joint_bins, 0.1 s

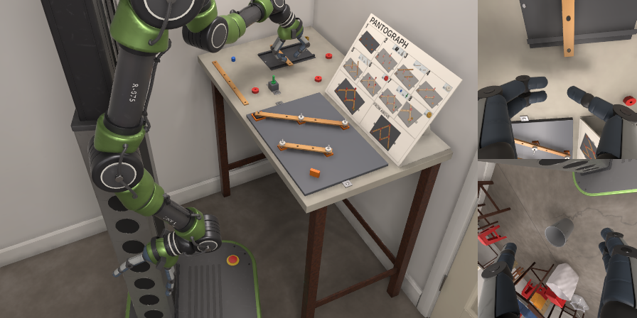R joints -14 -29 63 11 -105 14, -81 -237 718, -52 -11 -85, 85 -6 -52, 126, tips 0 -75 146, 12 74 147, -12 74 147. L joints 52 5 81 31 -58 129, 406 552 867, 1 -1 -100, 98 18 1, 27, tips 0 22 130, 12 -21 131, -12 -22 131. Torso joints 779. Base. Camera 170 -1014 1869, 2 73 -69, 100 -6 -4

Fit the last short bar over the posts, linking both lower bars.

128 128 128 128 128 128 255 128 128 128 128 128 128 128 128 128 134 138 114 127 133 129 54 128 128 128 128 128 128 128 128 128 128 128 128 128
